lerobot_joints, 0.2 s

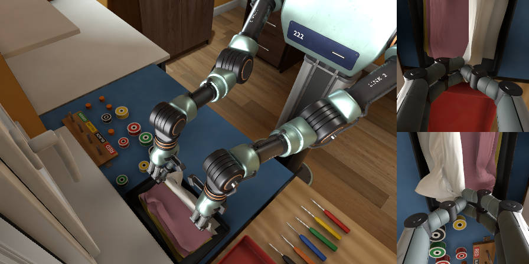R joints 48 -15 50 -11 -91 9, 664 -98 112, 13 0 -99, 99 0 13, 0, tips 0 -4 142, 12 7 145, -12 6 144. L joints 48 -15 49 -11 -91 10, 665 91 113, 13 0 -99, -99 0 -13, 0, tips 0 6 143, 12 -6 144, -12 -7 144. Torso joints 705. Base. Camera 898 258 837, -46 -44 -77, -73 68 5
{"right_j1.pos": 47.6, "right_j2.pos": -14.9, "right_j3.pos": 50.4, "right_j4.pos": -11.4, "right_j5.pos": -91.3, "right_j6.pos": 9.5, "right_grip.pos": 0, "right_thumb_x.pos": 0.0, "right_thumb_y.pos": -4.4, "right_thumb_z.pos": 142.4, "right_index_x.pos": 11.5, "right_index_y.pos": 6.7, "right_index_z.pos": 144.6, "right_middle_x.pos": -11.5, "right_middle_y.pos": 5.7, "right_middle_z.pos": 144.0, "left_j1.pos": 48.1, "left_j2.pos": -15.4, "left_j3.pos": 49.3, "left_j4.pos": -11.4, "left_j5.pos": -90.8, "left_j6.pos": 10.0, "left_grip.pos": 0, "left_thumb_x.pos": 0.0, "left_thumb_y.pos": 6.1, "left_thumb_z.pos": 143.0, "left_index_x.pos": 11.5, "left_index_y.pos": -6.0, "left_index_z.pos": 144.4, "left_middle_x.pos": -11.5, "left_middle_y.pos": -7.0, "left_middle_z.pos": 144.1, "t1.pos": 705.5, "forward.pos": 0.0, "left.pos": 0.0, "turn_left.pos": 0.0}

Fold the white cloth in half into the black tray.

{"right_j1.pos": 46.9, "right_j2.pos": -14.7, "right_j3.pos": 50.0, "right_j4.pos": -11.7, "right_j5.pos": -87.3, "right_j6.pos": 9.5, "right_grip.pos": 0, "right_thumb_x.pos": 0.0, "right_thumb_y.pos": 17.7, "right_thumb_z.pos": 128.0, "right_index_x.pos": 11.5, "right_index_y.pos": -12.1, "right_index_z.pos": 134.8, "right_middle_x.pos": -11.5, "right_middle_y.pos": -11.6, "right_middle_z.pos": 134.9, "left_j1.pos": 47.3, "left_j2.pos": -15.3, "left_j3.pos": 49.2, "left_j4.pos": -12.1, "left_j5.pos": -86.8, "left_j6.pos": 10.0, "left_grip.pos": 0, "left_thumb_x.pos": 0.0, "left_thumb_y.pos": -18.1, "left_thumb_z.pos": 126.9, "left_index_x.pos": 11.5, "left_index_y.pos": 11.7, "left_index_z.pos": 135.0, "left_middle_x.pos": -11.5, "left_middle_y.pos": 11.0, "left_middle_z.pos": 134.5, "t1.pos": 705.5, "forward.pos": 0.0, "left.pos": 0.0, "turn_left.pos": 0.0}
